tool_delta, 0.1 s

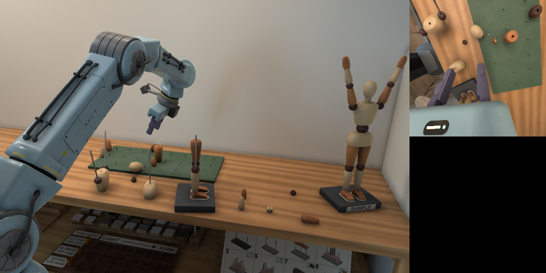R -150 352 1059, -39 91 13, 31 0 95, 44. Camera 541, 1 34 94, 100 -2 0

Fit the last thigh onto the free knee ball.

R506535521485503530500
